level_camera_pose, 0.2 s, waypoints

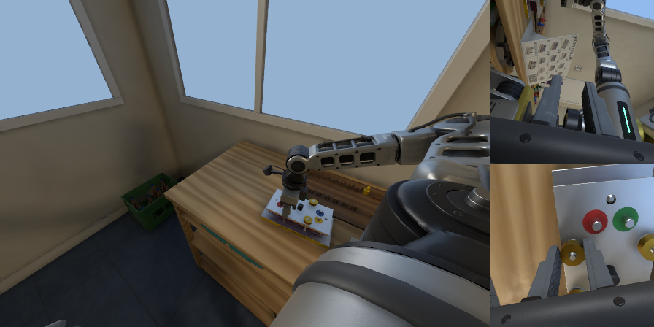R 140 455 357, -1 100 0, 36 0 93, 27. L -250 318 40, 92 0 40, 0 -100 -1, 25. Base. Camera 1319, 0 59 81, 100 0 0
R535614339499600500536500593027 L437580260592500540500400499025 B500500500

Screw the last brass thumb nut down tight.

R536614339500600499577500564000 L438580260
